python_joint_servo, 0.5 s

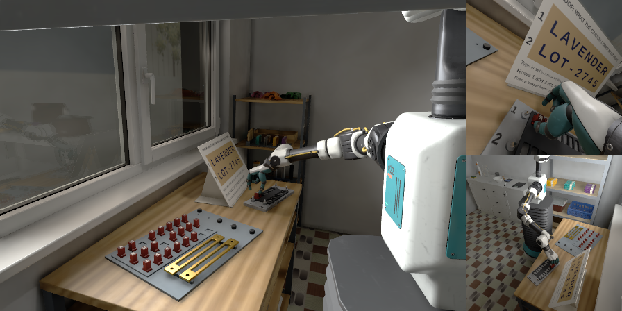R joints -11 79 70 78 -29 10, 400 -738 68, 9 -4 -100, 90 -43 10, 23, tips 15 19 125, 15 72 126, 6 43 71, -10 41 63, -22 39 58. Torso joints 287. Base. Camera 280 516 544, 17 -95 -25, -98 -18 2
arm.servo_j([-0.192, 1.382, 1.223, 1.369, -0.506, 0.172])
arm.gripper.move(0.023)
arm.move_thumb(0.015, 0.019, 0.125)
arm.move_index(0.015, 0.072, 0.126)
arm.move_middle(0.006, 0.043, 0.071)
arm.move_ring(-0.010, 0.041, 0.063)
arm.move_little(-0.022, 0.039, 0.058)
torso.move(0.287)
base.move(0.000, 0.000, 0.000)

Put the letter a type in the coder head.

arm.servo_j([0.137, 1.097, 1.429, 0.808, -0.847, 0.430])
arm.gripper.move(0.022)
arm.move_thumb(0.015, 0.021, 0.125)
arm.move_index(0.015, 0.073, 0.126)
arm.move_middle(0.006, 0.043, 0.073)
arm.move_ring(-0.010, 0.040, 0.066)
arm.move_little(-0.021, 0.039, 0.059)
